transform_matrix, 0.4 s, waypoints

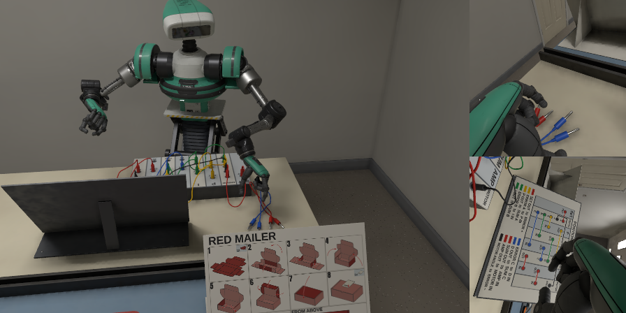R 588 -265 273, 76 -27 -59, 34 94 2, 14, tips 17 27 106, 17 68 108, 7 44 74, -10 40 66, -22 39 60. L 662 355 113, 39 -15 -91, -36 -93 0, 47, tips 15 -4 123, 15 -89 124, 7 -44 75, -10 -40 66, -21 -39 60. Base. Camera 1865 448 924, -87 -11 -48, -13 99 0
right matrix: -0.553 0.344 0.759 0.588 0.215 0.939 -0.268 -0.265 -0.805 0.015 -0.593 0.273; gripper: 0.014; thumb: 0.017 0.027 0.106; index: 0.017 0.068 0.108; middle: 0.007 0.044 0.074; ring: -0.010 0.040 0.066; little: -0.022 0.039 0.060
left matrix: 0.850 -0.356 0.387 0.662 -0.323 -0.934 -0.151 0.355 0.416 0.003 -0.909 0.113; gripper: 0.047; thumb: 0.015 -0.004 0.123; index: 0.015 -0.089 0.124; middle: 0.007 -0.044 0.075; ring: -0.010 -0.040 0.066; little: -0.021 -0.039 0.060
base: 0.000 0.000 0.000

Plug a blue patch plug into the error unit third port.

right matrix: -0.553 0.344 0.759 0.588 0.216 0.939 -0.268 -0.265 -0.805 0.016 -0.594 0.272; thumb: 0.018 0.027 0.106; middle: 0.007 0.044 0.073; ring: -0.010 0.040 0.065; little: -0.021 0.040 0.059
left matrix: 0.810 -0.357 0.464 0.664 -0.310 -0.934 -0.178 0.354 0.497 0.000 -0.868 0.068; thumb: 0.015 -0.005 0.122
